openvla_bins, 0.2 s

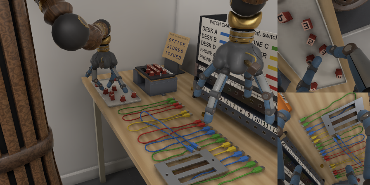R 259 32 727, 0 91 42, -69 -31 66, 195, tips 0 -110 179, 109 0 179, 0 109 179, -109 0 179. L -167 -34 1277, 0 91 42, -68 31 -66, 22, tips 0 21 179, 146 0 158, 0 -20 179, -146 0 158. Camera 550, 0 -91 -42

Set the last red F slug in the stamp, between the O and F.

128 128 128 128 128 128 255 128 128 128 128 128 128 128 128 128 128 128 128 128 133 130 128 128 128 23 128 125 127 128 128 128 128 130 128 128 128 128
